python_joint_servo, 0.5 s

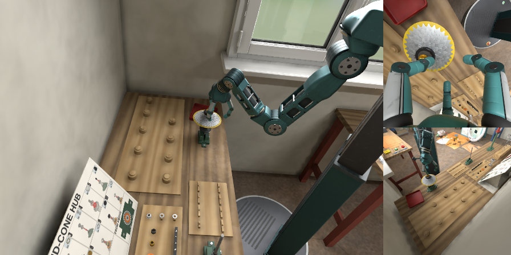R joints -26 16 118 -32 -105 -144, 448 116 210, 0 0 -100, -89 45 0, 69, tips 0 -38 151, 39 23 152, -40 23 152. Torso joints 728. Base. Camera -7 928 914, 44 -61 -66, -75 -65 11
arm.servo_j([-0.453, 0.280, 2.061, -0.562, -1.830, -2.510])
arm.gripper.move(0.069)
arm.move_thumb(0.000, -0.038, 0.151)
arm.move_index(0.039, 0.023, 0.152)
arm.move_middle(-0.040, 0.023, 0.152)
torso.move(0.728)
base.move(0.000, 0.000, 0.000)

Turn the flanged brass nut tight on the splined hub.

arm.servo_j([-0.462, 0.325, 1.986, -0.557, -1.805, -2.489])
arm.gripper.move(0.074)
arm.move_thumb(0.000, -0.046, 0.152)
arm.move_middle(-0.039, 0.022, 0.152)
